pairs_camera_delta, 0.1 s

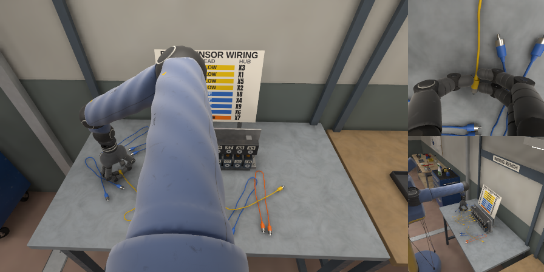R -382 177 1039, 1 72 69, -73 48 -49, 6, tips 0 -16 157, 15 11 159, -15 14 159. Base. Camera 853, 0 -72 -70

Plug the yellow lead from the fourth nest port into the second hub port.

position x=+0 y=-1 z=+0 grip=-6 thumb thumb_x=+0 thumb_y=+12 thumb_z=-7 index index_x=+0 index_y=-11 index_z=-6 middle middle_x=+0 middle_y=-11 middle_z=-6 | base forward=+0 left=+0 turn_left=+0.0
